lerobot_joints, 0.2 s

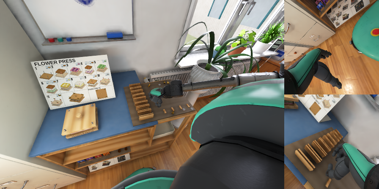R joints 26 94 -56 127 34 -38 62, 389 -342 880, 0 -1 -100, 100 2 0, 16, tips 17 25 106, 17 69 108, 6 44 74, -10 40 66, -21 39 59. L joints -15 39 -54 57 -44 -21 100, 50 374 457, -34 19 -92, -94 -2 34, 96, tips 15 12 123, 21 -106 124, 4 -106 125, -13 -107 122, -28 -104 102. Torso joints 312. Base. Head -33 43. Camera 96 -45 1369, 58 -40 -71, -54 -84 3
{"right_j1.pos": 26.5, "right_j2.pos": 93.9, "right_j3.pos": -55.5, "right_j4.pos": 127.1, "right_j5.pos": 34.4, "right_j6.pos": -38.2, "right_j7.pos": 62.5, "right_grip.pos": 17, "right_thumb_x.pos": 17.1, "right_thumb_y.pos": 25.0, "right_thumb_z.pos": 106.2, "right_index_x.pos": 17.0, "right_index_y.pos": 68.7, "right_index_z.pos": 107.6, "right_middle_x.pos": 6.3, "right_middle_y.pos": 43.6, "right_middle_z.pos": 74.1, "right_ring_x.pos": -9.7, "right_ring_y.pos": 40.3, "right_ring_z.pos": 65.7, "right_little_x.pos": -21.2, "right_little_y.pos": 39.0, "right_little_z.pos": 59.4, "left_j1.pos": -15.2, "left_j2.pos": 38.8, "left_j3.pos": -53.7, "left_j4.pos": 57.0, "left_j5.pos": -43.8, "left_j6.pos": -20.8, "left_j7.pos": 99.8, "left_grip.pos": 100, "left_thumb_x.pos": 15.0, "left_thumb_y.pos": 12.0, "left_thumb_z.pos": 123.1, "left_index_x.pos": 21.1, "left_index_y.pos": -105.7, "left_index_z.pos": 124.2, "left_middle_x.pos": 4.0, "left_middle_y.pos": -106.2, "left_middle_z.pos": 125.3, "left_ring_x.pos": -12.5, "left_ring_y.pos": -106.9, "left_ring_z.pos": 121.5, "left_little_x.pos": -28.2, "left_little_y.pos": -104.4, "left_little_z.pos": 102.2, "t1.pos": 311.6, "forward.pos": 0.0, "left.pos": 0.0, "turn_left.pos": 0.0, "pan.pos": -32.7, "tilt.pos": 42.7}

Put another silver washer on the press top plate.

{"right_j1.pos": 25.4, "right_j2.pos": 103.2, "right_j3.pos": -61.1, "right_j4.pos": 127.7, "right_j5.pos": 26.8, "right_j6.pos": -31.6, "right_j7.pos": 76.3, "right_grip.pos": 17, "right_thumb_x.pos": 17.0, "right_thumb_y.pos": 25.1, "right_thumb_z.pos": 106.6, "right_index_x.pos": 16.8, "right_index_y.pos": 69.3, "right_index_z.pos": 107.7, "right_middle_x.pos": 6.3, "right_middle_y.pos": 43.6, "right_middle_z.pos": 74.2, "right_ring_x.pos": -9.7, "right_ring_y.pos": 40.5, "right_ring_z.pos": 65.6, "right_little_x.pos": -20.9, "right_little_y.pos": 39.0, "right_little_z.pos": 59.3, "left_j1.pos": -15.2, "left_j2.pos": 38.9, "left_j3.pos": -53.7, "left_j4.pos": 57.1, "left_j5.pos": -43.7, "left_j6.pos": -20.8, "left_j7.pos": 99.8, "left_grip.pos": 100, "left_thumb_x.pos": 15.0, "left_thumb_y.pos": 12.0, "left_thumb_z.pos": 123.1, "left_index_x.pos": 21.1, "left_index_y.pos": -105.6, "left_index_z.pos": 124.2, "left_middle_x.pos": 4.0, "left_middle_y.pos": -106.2, "left_middle_z.pos": 125.3, "left_ring_x.pos": -12.6, "left_ring_y.pos": -106.9, "left_ring_z.pos": 121.5, "left_little_x.pos": -28.2, "left_little_y.pos": -104.4, "left_little_z.pos": 102.2, "t1.pos": 311.6, "forward.pos": 0.0, "left.pos": -0.1, "turn_left.pos": 0.0, "pan.pos": -32.7, "tilt.pos": 42.7}
